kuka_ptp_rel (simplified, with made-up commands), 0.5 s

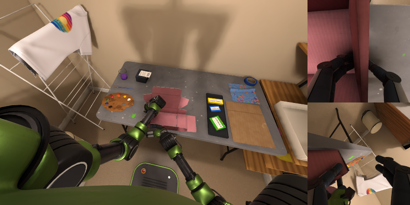R joints -43 -15 104 -17 -43 -67, 390 122 841, 22 84 -50, -77 46 43, 78, tips 0 -48 146, 12 47 147, -12 47 146. L joints -18 15 75 -38 -96 -76, 546 133 780, 5 -3 -100, 7 100 -3, 23, tips 0 21 146, 12 -21 146, -12 -17 147. Torso joints 656. Base. Camera 100 14 1650, 54 12 -83, 21 -98 0

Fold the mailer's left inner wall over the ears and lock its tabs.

R: PTP_REL {A1 -5.62, A2 1.00, A3 -0.81, A4 -10.01, A5 -4.22, A6 14.32}
R: GRIP(82.8)
L: PTP_REL {A1 1.20, A2 -0.79, A3 1.74, A4 0.84, A5 0.36, A6 -1.13}
L: GRIP(0.0)
L: SET_thumb({thumb_x 0.0, thumb_y -30.6, thumb_z -16.8})
L: SET_index({index_x 0.0, index_y 24.7, index_z -10.3})
L: SET_middle({middle_x 0.0, middle_y 22.6, middle_z -11.8})
